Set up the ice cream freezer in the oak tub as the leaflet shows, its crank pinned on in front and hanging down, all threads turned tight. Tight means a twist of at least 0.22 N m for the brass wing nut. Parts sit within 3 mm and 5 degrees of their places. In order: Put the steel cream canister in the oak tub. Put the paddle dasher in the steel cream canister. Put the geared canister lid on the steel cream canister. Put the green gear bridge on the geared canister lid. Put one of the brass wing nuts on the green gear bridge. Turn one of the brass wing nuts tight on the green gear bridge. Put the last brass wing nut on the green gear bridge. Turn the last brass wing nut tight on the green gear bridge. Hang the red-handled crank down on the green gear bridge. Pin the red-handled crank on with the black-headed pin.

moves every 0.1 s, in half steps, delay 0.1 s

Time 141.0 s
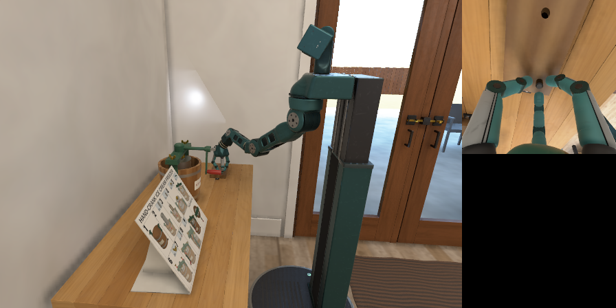C520 R481670646500600499594500466027t500478652i519511653m481511653e531612583

hold
Rt500504500i495497500m505497500
hold
Rt500504500i495497499m505497499
Rt500504500i495497499m505497499
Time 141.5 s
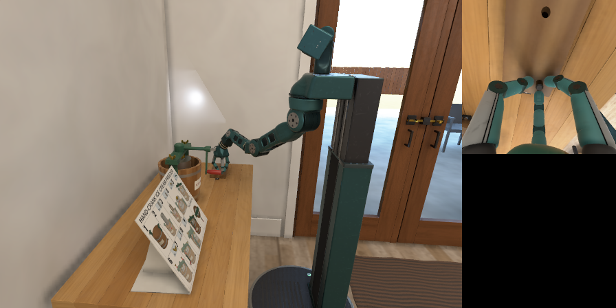C520 R481670646500600500594500466020t500481652i516509653m484509653e531612583

Rt500504500i495497500m505497500
Rt500504500
Rt500504500i501500500m499500500
Rt500502499i496498498m504498498
Rt500506496i489494494m511494494
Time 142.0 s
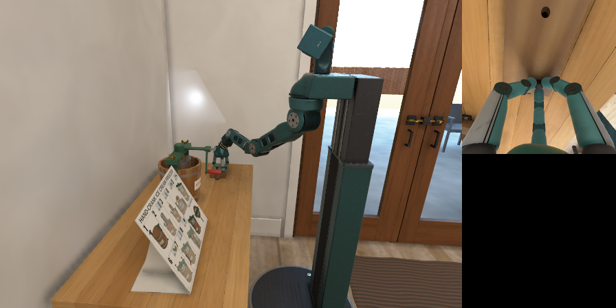C520 R481670646500600500594500466012t500486653i513507653m488507653e531612583

Rt500510494i483490490m517491490
Rt500512493i483490489m517490489
Rt500511495
Rt500511495m516491490
hold
hold
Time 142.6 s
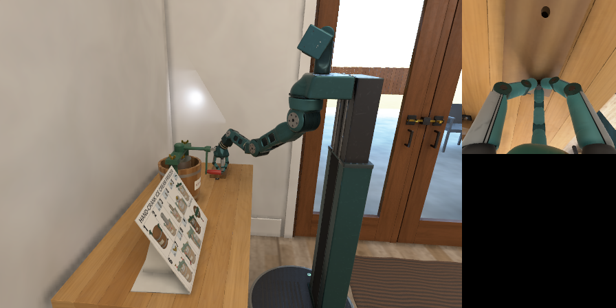C520 R481670646500600500594500466008t500487652i511506652m489506652e531612583

R500488500
R500474500
R499460498
R500454492500498500500
R497466470500490500500
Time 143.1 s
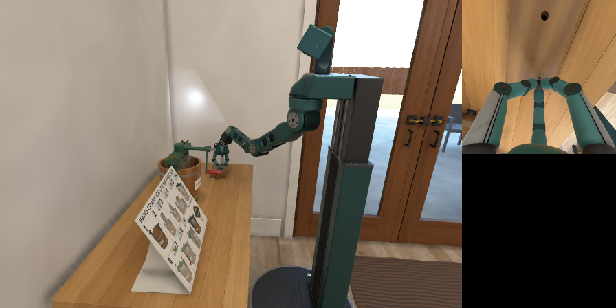C520 R481665646500600500594500466008t500487652i511506652m489506652e531612583

R495484443500482500500
R492500412500470500500
R492506390499462498500
R493514375499456498500
R493518373498456499500
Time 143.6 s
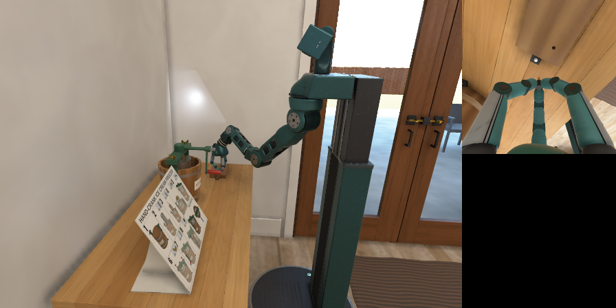C520 R480662629500600501599500484008t500487652i511506652m489506652e533623574

R495520387498460501500
R497518407498468501500
R499514435498478501500
R498508459498486499500
R501504481
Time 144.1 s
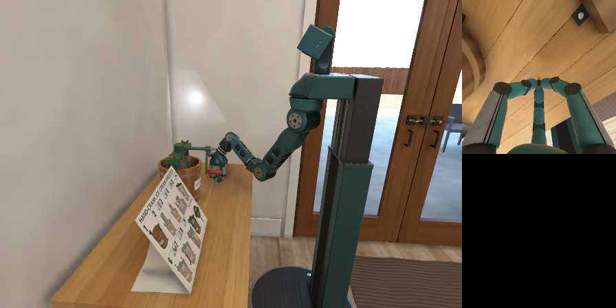C520 R479666603499600501599500515008t500487652i511506652m489506652e536634559

R500502494500498500500
hold
hold
hold
R500494500
R500488500e499486502
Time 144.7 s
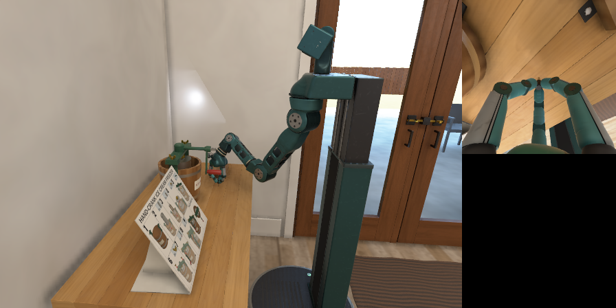C520 R479666601500600501598500518008t500487652i511506652m489506652e537634558

R500478500e500476500
R500470500e500466500
R500462500e500460500
R500452500e499454502
R500446500e497452503
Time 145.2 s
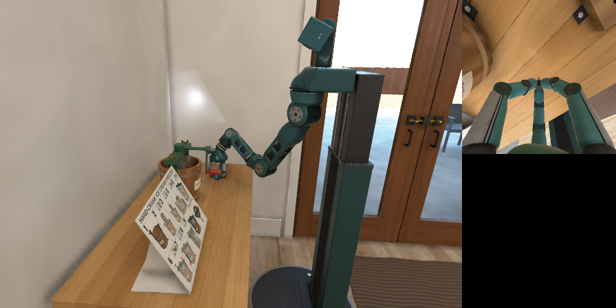C520 R479660601500600501598500518008t500487652i511506652m489506652e537628558

R500446500e497454503
R500452500e499454502
R500454500e499454502
R500458500e500456500
R500456500e500456500
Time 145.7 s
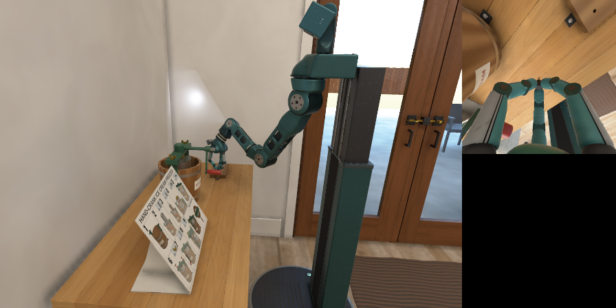C520 R479646601500600501598500518008t500487652i511506652m489506652e536616559

R502456499e500456500
R500456500e500456500
R500456500e500456500
R499458498e500456500
R500454500e500454500
